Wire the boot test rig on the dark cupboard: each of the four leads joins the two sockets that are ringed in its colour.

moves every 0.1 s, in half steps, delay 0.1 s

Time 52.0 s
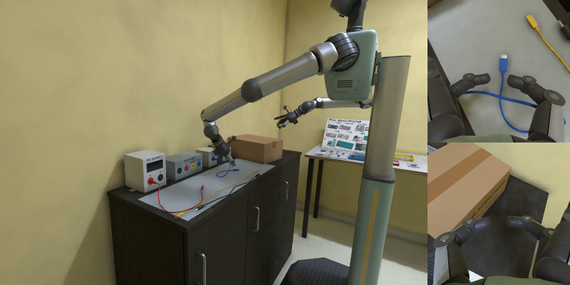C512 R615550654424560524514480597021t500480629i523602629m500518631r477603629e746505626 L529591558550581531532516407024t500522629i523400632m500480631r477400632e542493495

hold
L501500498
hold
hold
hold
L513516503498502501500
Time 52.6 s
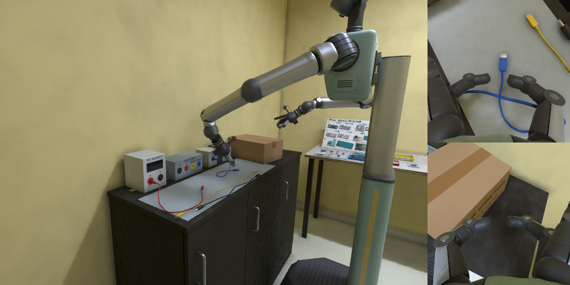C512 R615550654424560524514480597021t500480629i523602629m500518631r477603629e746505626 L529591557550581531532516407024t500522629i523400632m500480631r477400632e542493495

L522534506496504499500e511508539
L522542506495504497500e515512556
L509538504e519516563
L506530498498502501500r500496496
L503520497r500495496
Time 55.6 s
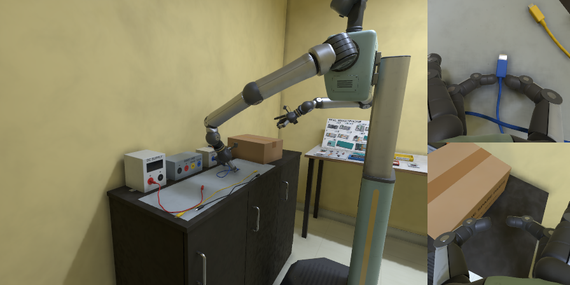C512 R615551655424560524514480597021t500480629i523602629m500518631r477603629e746505626 L532600559552581527530512406010t500517629i523409638m500490631r477406636e545496505

L503462497506476490500i500504502m500515491r500501500
L502462493508470485500t500490495i500506504r500501500
L500464494512468482500m500517490r500501500
L498468492514468482500t500489494i500506503m500517489r500499499
L498468492514468482500i500505503m500518489r500498499
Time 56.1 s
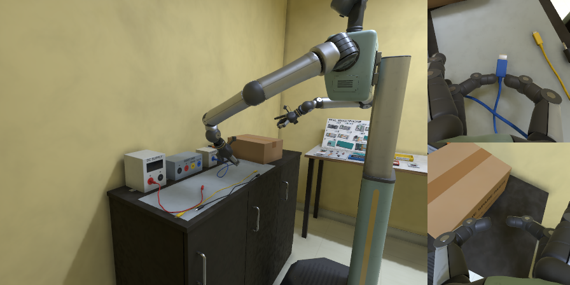C512 R615550654424560524514480597021t500480629i523602629m500518631r477603629e746505626 L532590558552573545554513417010t500517629i523415642m500490632r477412641e543496487

L495470491512468484500i500505502m500518488
L491470490511466487500t500488493i500504502m500519487r500498498
L488474487511464489500
L486478485512464491500
L483482484510464491500t500486492m500521485
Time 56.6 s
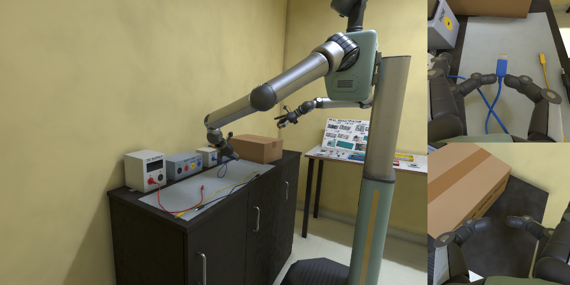C512 R615550654424560524514480597021t500480629i523602629m500518631r477603629e746505626 L529583556543561567578511439010t500517629i523421645m500490632r477415642e547501466

L481484484509462494500t500489494i500502501m500518488r500496498
L481490482507462494500t500489493
L481492482507462494500i500501500
L479494485505462496500
L479496483503462497500
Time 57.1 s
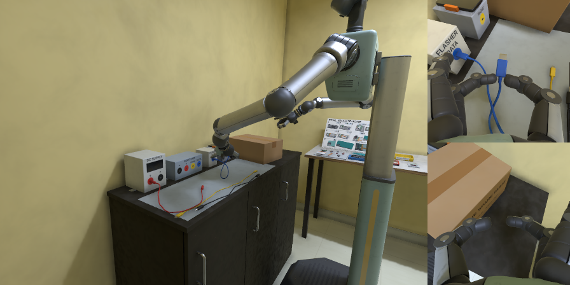C512 R615550654424560524514480597021t500480629i523602629m500518631r477603629e746505626 L523580553520555581595509471010t500517629i523423645m500490632r477412641e557504448

L481496484501462498500
L479498485498462499500r500501500
L480498487495462497500
L482498486495462497500r500502501
L482496486493462498500r500505502
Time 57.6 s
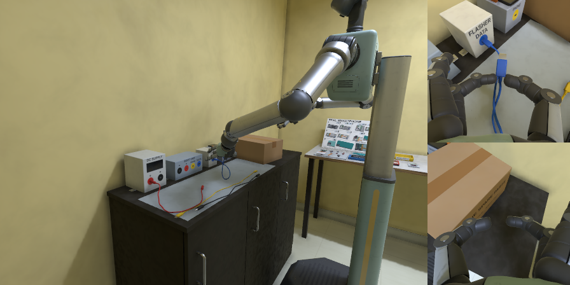C512 R615550654424560524514480597021t500480629i523602629m500518631r477603629e746505626 L516580549492556582600506506009t500517629i523423645m500490632r477413641e566506438

L479496485491462496500
L480498487490464494500r500505502
L480498489490464492500r500505502
L478500489488466493500
L476502490485466492500
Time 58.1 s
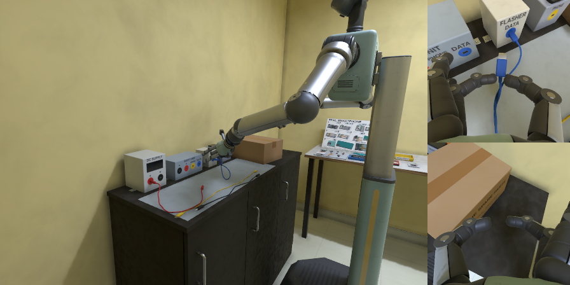C512 R615550654424560524514480597021t500480629i523602629m500518631r477603629e746505626 L510580545468565569592503539009t500517629i523423645m500490632r477421644e571508434

L477504492485466490500
L478506494485466490500
L476510496486468487500
L476514496486470485500
L475516499485468483500t500488493m500519487e488532561
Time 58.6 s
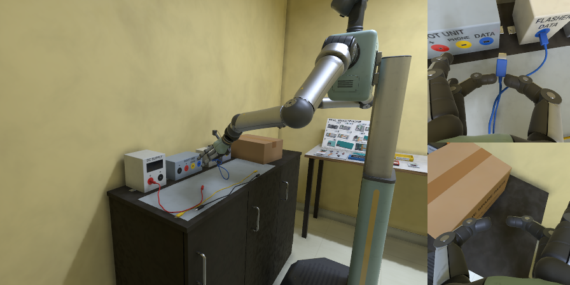C512 R615550654424560524514480597021t500480629i523602629m500518631r477603629e746505626 L502583543458578547576502565009t500517629i523423645m500490632r477422645e570513441

L476520502486468485500t500486491m500522484e501544572
L479528506489472489500t500488493m500519487r500501501e513548571
L480534510495478495500t500486491m500522484e518540557
L487524506t500488493i500501501m500519487r500502501e511524534
L496508501500496500500r500501500
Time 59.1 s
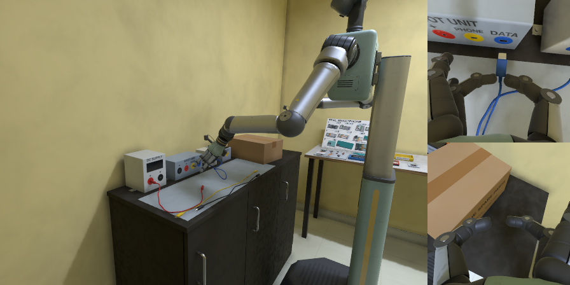C512 R615551654424560524514480597021t500480629i523602629m500518631r477603629e746505626 L496591545457585529558502582009t500517630i523423645m500490632r477423645e571523458

Lt500489493m500518488
Li500499500
Lr500499500
hold
L500498500
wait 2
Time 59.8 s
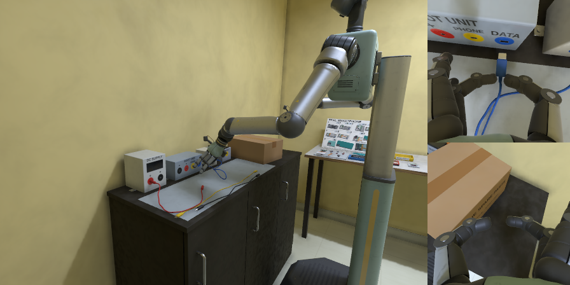C512 R615551654424560524514480597021t500480629i523602629m500518631r477603629e746505626 L496591545456585528557502582009t500517630i523422645m500490632r477423645e572524459

L492498502494500493500e495508535
L488498508488500485500e488514570
L487498512484502479500t500488493m500519487e483510583
L488500509485502481500e483504581
L493498506491500488500t500488492
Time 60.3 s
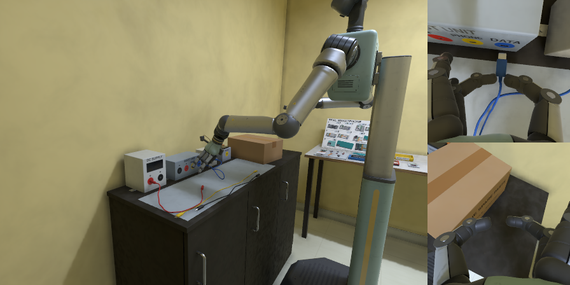C512 R615550654424560524514480597021t500480629i523602629m500518631r477603629e746505626 L493591547465591522558503581009t500517630i523422645m500490632r477423645e570526471

Lt500489493m500517488
L503496495500500500500
L503498495
hold
hold
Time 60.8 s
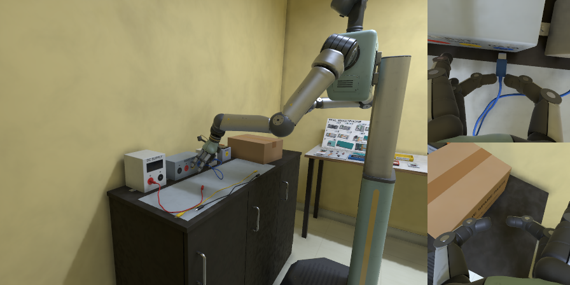C512 R615550654424560524514480597021t500480629i523602629m500518631r477603629e746505626 L493591548470593518559503581009t500517630i523422645m500490632r477423645e569526477

L498500501
L496500501
L496498501
L496498501
L494498502
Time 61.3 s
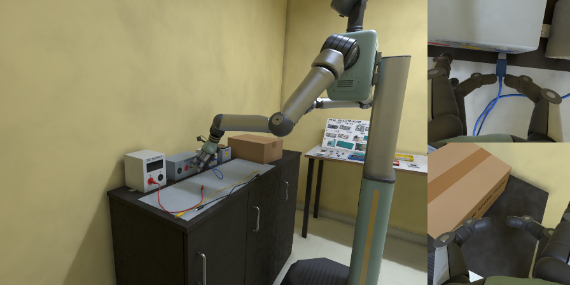C512 R615550654424560524514480597021t500480629i523602629m500518631r477603629e746505626 L492591548470594518559503581009t500517630i523422645m500490632r477423645e568526478

L495498504
L497498503
Lt500486491m500520486
Lt500484490m500523484
Lt500482488m500526480
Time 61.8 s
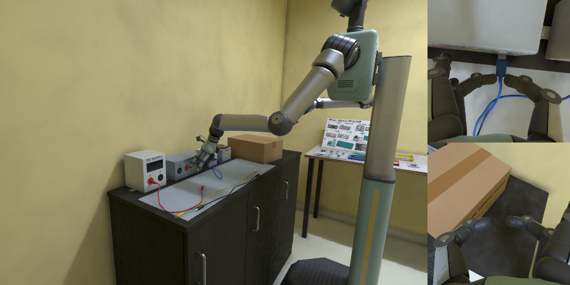C512 R615550654424560524514480597021t500480629i523602629m500518631r477603629e746505626 L491591548470594518559503581009t500517630i523422645m500490631r477423645e567526479

Lt500480485m500529475
L497496503505500496500t500478483m500532472
L497496503509500495500
L497496505504500499500m500531473
L495496505497500503500
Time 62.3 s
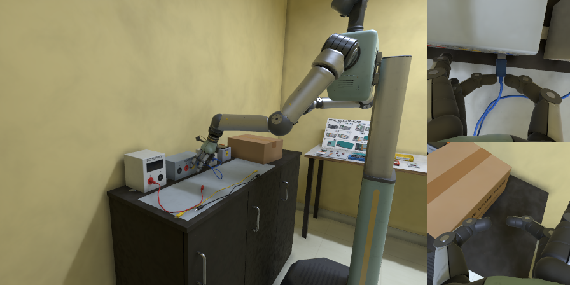C512 R615550654424560524514480597021t500480629i523602629m500518631r477603629e746505626 L491591549472594521559500581009t500517631i523422645m500491631r477423645e567526479

hold
L495496505502500499500
Lt500477480m500530476
L496498501t500475477m500519491
Lt500481486i500501500m500505508r500501500
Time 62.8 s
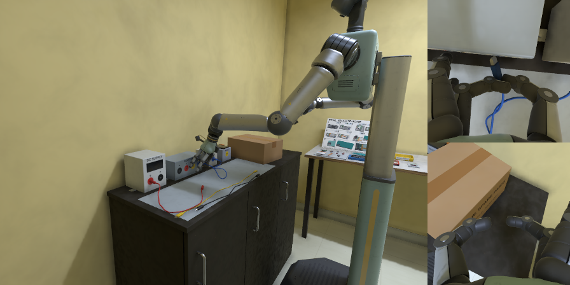C512 R615551654424560524514480597021t500480629i523602629m500518631r477603629e746505626 L491591550471594520559501581000t500511629i523422645m500512611r477423645e567525480

Lt500483488m500501510
Lt500485489i500499499m500502506r500498499
L502494499t500490491i500494497m500496508r500493497
L504484501t500501495i500486492m500480513r500484491
L508478498t500512498i500479487m500467516r500485491
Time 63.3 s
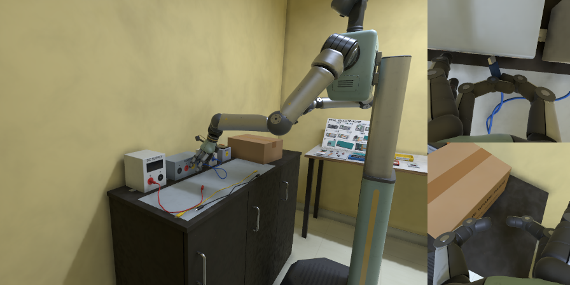C512 R615550654424560524514480597021t500480629i523602629m500518631r477603629e746505626 L491591550471594520559501581000t500510631i523421645m500513614r477421644e567525480

L512476492t500515499i500482488r500487491
L511476489i500488491m500473513r500489492e516512504
L509482487i500494495e517512508
L506490490t500503499r500495496e510508506
Lt500501500m500498500r500496497
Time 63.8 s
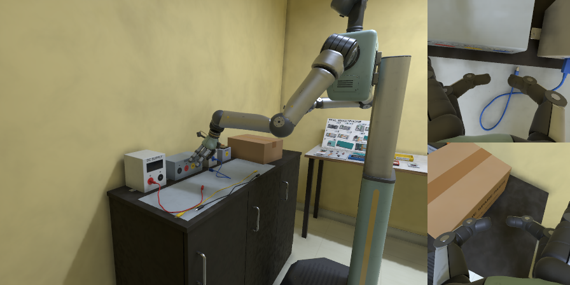C512 R615550654424560524514480597021t500480629i523602629m500518631r477603629e746505626 L493585548471594520559501581028t500524629i523398630m500478631r477400631e570528481

hold
hold
L515510508502504508500t500498500m500501500
L528522519502510516500m500502499
L537528521504514522500t500495498i500503502m500506497r500502502
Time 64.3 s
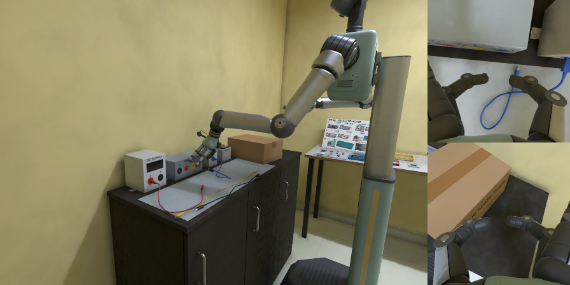C512 R615551654424560524514480597021t500480629i523602629m500518631r477603629e746505626 L493585549470593521560501580029t500524629i523397629m500477631r477397629e571529479

L533528522504516524500t500500499i500501500m500501500r500501500
L530534519505516526500t500497499i500502501m500505499r500502501
L523538515506516523500t500501501i500498498m500499502r500499499
L517542508505514519500i500499500m500499501r500498498
L509536502504510515500r500497498
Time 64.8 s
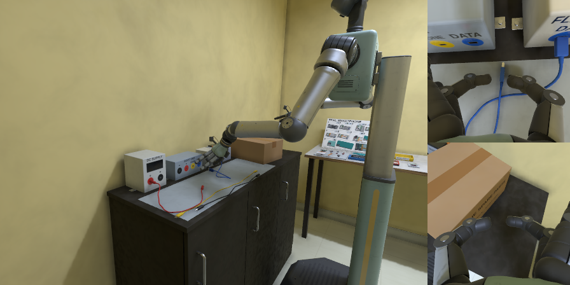C512 R615550654424560524514480597021t500480629i523602629m500518631r477603629e746505626 L501595554455584530569512571022t500521628i523400630m500482630r477402633e576529464

L507520504503504510500i500499500r500496496
L515506510r500496497
L519500516
L518498514
L511490503e497496497
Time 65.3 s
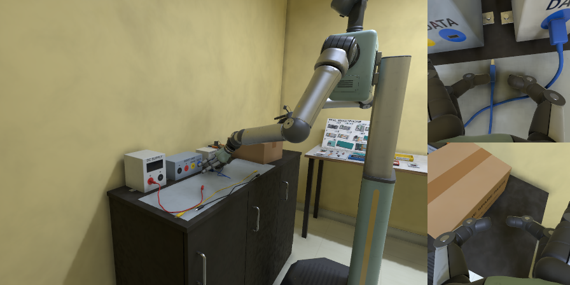C512 R615550654424560524514480597021t500480629i523602629m500518631r477603629e746505626 L505600557450580533571516568025t500522629i523398630m500480630r477397629e578530463

L506482490
L502476479
L501478475
L500484484
hold
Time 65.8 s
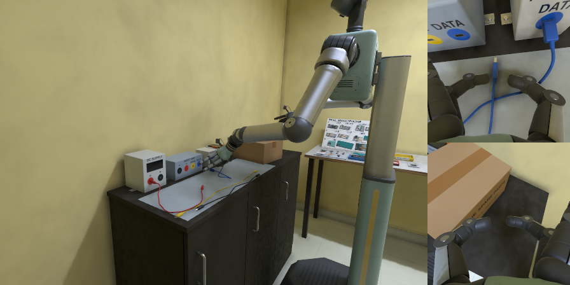C512 R615551654424560524514480597021t500480629i523602629m500518631r477603629e746505626 L506595554450580533571516569025t500522629i523399630m500480630r477399630e578528459

hold
L487510497500502500500
L476520496
L482526496
L493526498
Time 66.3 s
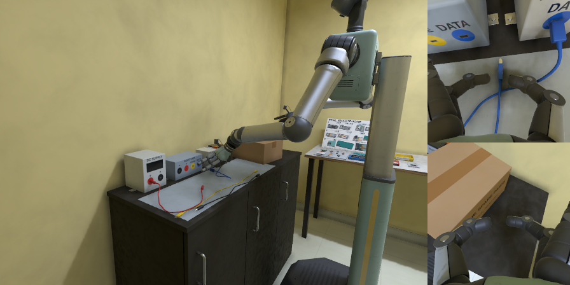C512 R615551654424560524514480597021t500480629i523602629m500518631r477603629e746505626 L503597554450580534572516568025t500522629i523399630m500480630r477399630e577528460

L499514498
L501504498
hold
hold
Lt500499500
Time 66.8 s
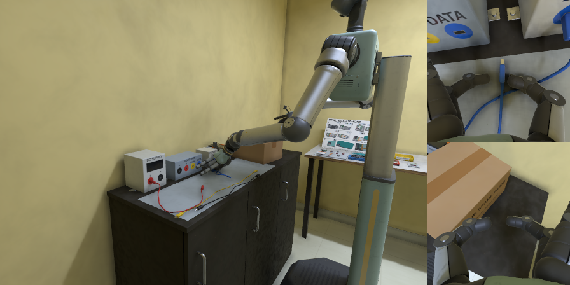C512 R615551654424560524514480597021t500480629i523602629m500518631r477603629e746505626 L502601554450580534572516568025t500522629i523399630m500480630r477399630e577529461

hold
hold
L501500498
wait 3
Lt500496500m500503500
Lt500495500m500505500
hold
Lt500496500m500505500
Lt500497500m500505500
Lt500497499m500505500
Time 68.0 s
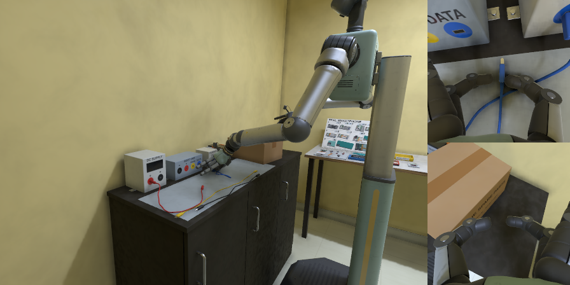C512 R615551654424560524514480597021t500480629i523602629m500518631r477603629e746505626 L503601554450580534572516568016t500518629i523399630m500485630r477399630e578529461

Lt500496499m500505500
Lt500496499m500505500
Lt500496500m500505500
Lt500501500m500501500
L501498498t500497498i500500499m500506497r500500499
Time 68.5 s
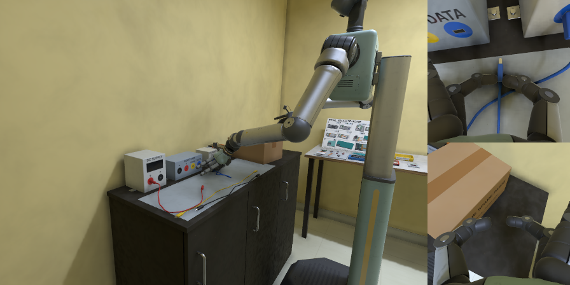C512 R615550654424560524514480597021t500480629i523602629m500518631r477603629e746505626 L502601554450580534572516568005t500514629i523399630m500491631r477399630e578529461

Lt500494496i500503502m500510494r500503502
Lt500492495i500506505m500513492r500506505
Lt500492496i500506504r500506504
Li500504503r500504503
Li500503502r500503502
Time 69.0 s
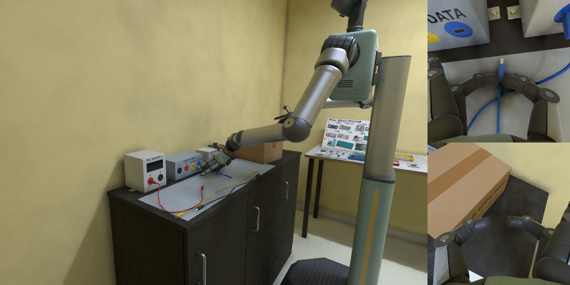C512 R615551654424560524514480597021t500480629i523602629m500518631r477603629e746505626 L503601553450580534572516568003t500514628i523407637m500493630r477407637e578529461

Lt500492496
hold
hold
L499492498500498500500t500487492i500497498m500519486
L501484498500496500500t500481486m500528476r500497498
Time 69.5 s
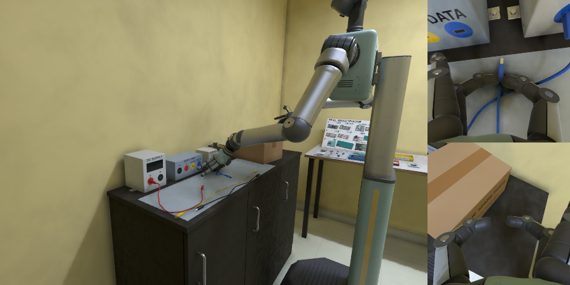C512 R615550654424560524514480597021t500480629i523602629m500518631r477603629e746505626 L503601553450580534571516568003t500513629i523413641m500493630r477412641e578529461

L502478499502494499500t500479485m500530474r500498498
L500474494502490499500i500498499
L494466479502480499500i500499499m500530473r500499499e502498491
L489462461500474500500t500479484e500496485
L492466469489482507500m500531472
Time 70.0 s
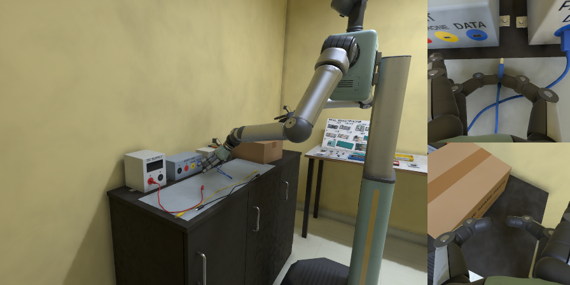C512 R615551654424560524514480597021t500480629i523602629m500518631r477603629e746505626 L501594550447580528563515576002t500513629i523412640m500493631r477415643e578529459

L501472487478494516500i500503502
L506478498470498521500
L506482498468498521500
L506484498470500521500
L506484498470500521500
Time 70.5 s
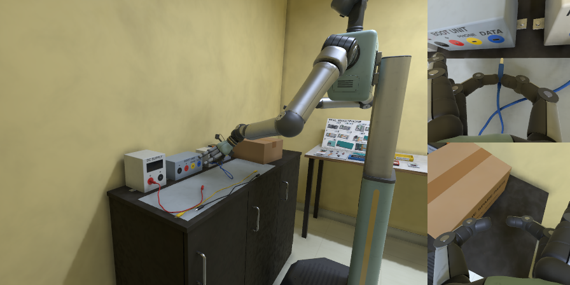C512 R615551654424560524514480597021t500480629i523602629m500518631r477603629e746505626 L501588547433574508554542573002t500512629i523414642m500493631r477416643e570523459

L507486496470500521500
L507488494470500521500
L507488496470500521500
L508486498470500521500
L507484496468498521500
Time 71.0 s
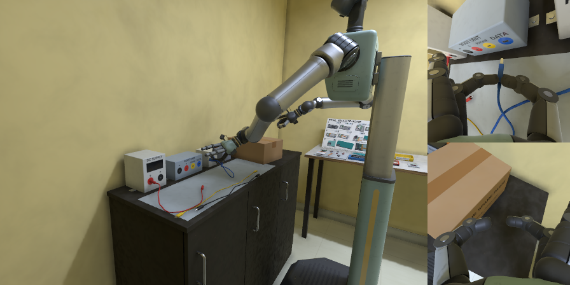C512 R615550654424560524514480597021t500480629i523602629m500518631r477603629e746505626 L501583546419558490543570557002t500512629i523414642m500493631r477416643e554511471

L507482494468498521500
L509484494470500521500
L509488495470500521500
L507490496470500521500
L507492496470498519500
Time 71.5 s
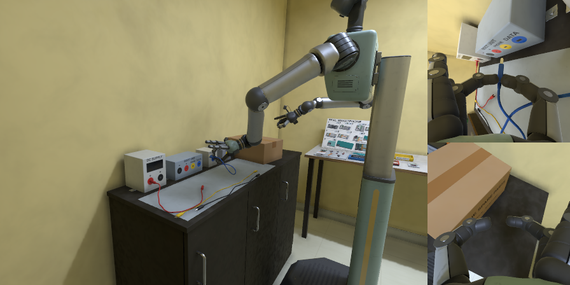C512 R615550654424560524514480597021t500480629i523602629m500518631r477603629e746505626 L502578545409534476525590535002t500512629i523414642m500493631r477416643e546502489

L507492494468498521500
L507494494470500521500
L505492496470500521500
L505492496470498521500
L507492494470498521500
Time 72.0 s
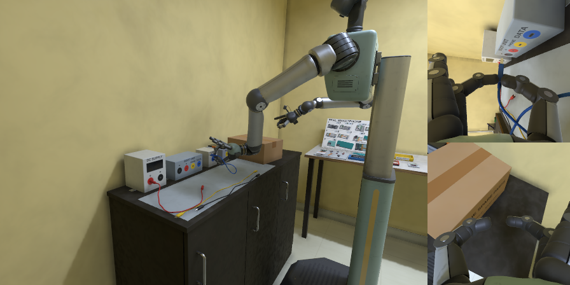C512 R615551654424560524514480597021t500480629i523602629m500518631r477603629e746505626 L503576545405507470505600508002t500512629i523414642m500493631r477416643e549503503

L506492492470500521500
L505490495472500518500
L503494495479500514500e514516506
L501508496497500503500
L499524498514500490500
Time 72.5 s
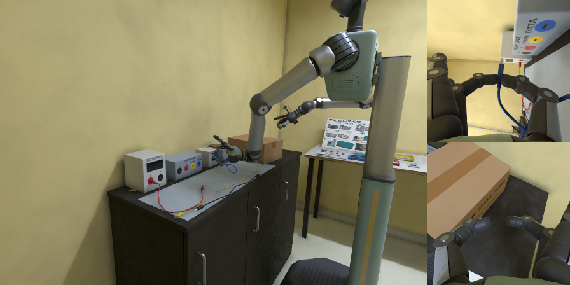C512 R615551654424560524514480597021t500480629i523602629m500518631r477603629e746505626 L504574544406485471489598484002t500512629i523414642m500493631r477416643e554508509

L498528499521500484500
L498526499523500485500
L498526499521500486500
L498526501517502487500
L498518499512502492500
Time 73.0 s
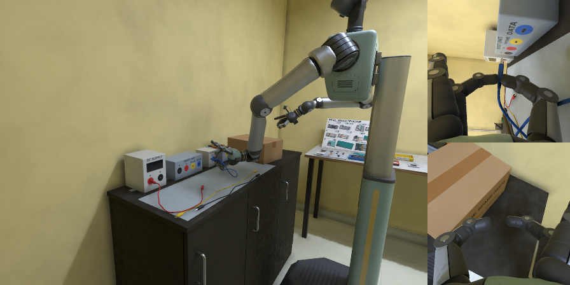C512 R615551654424560524514480597021t500480629i523602629m500518631r477603629e746505626 L504582544405503470502600502002t500512629i523414642m500493631r477416643e554509506

L499506498505500496500
hold
L501498498
hold
L509496502501502498500
L528490513504508493500
